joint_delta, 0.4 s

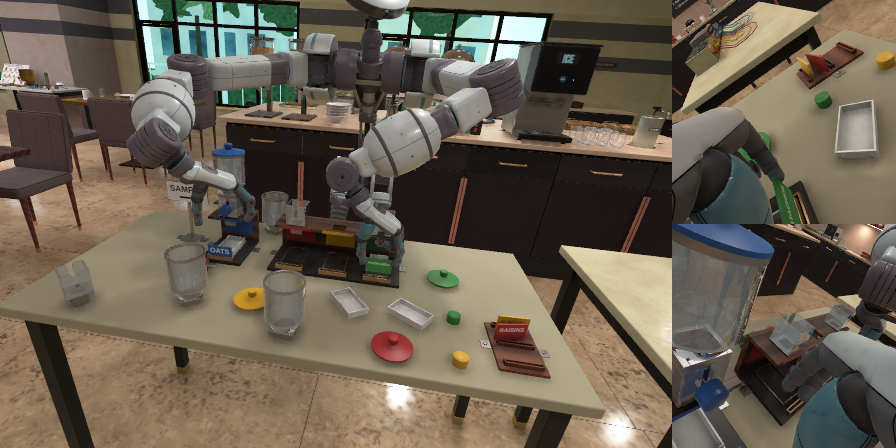R joints 107 46 -100 69 132 -88 -98, 709 -304 923, -17 0 -99, -47 88 8, 102, tips 21 -3 153, 30 119 155, 5 119 154. L joints 114 21 -120 95 78 -97 167, 674 119 837, 0 3 -100, 0 -100 -3, 42, tips 22 -15 153, 22 -99 155, 8 -56 78. Torso joints 483. Base. Camera 1546 116 1316, -91 -13 -41, -16 98 6

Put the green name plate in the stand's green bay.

R460500490408513593593499t500500500i500500500m500500500 L499500500500500500500485t501481498i502518498m500500500 B500500500
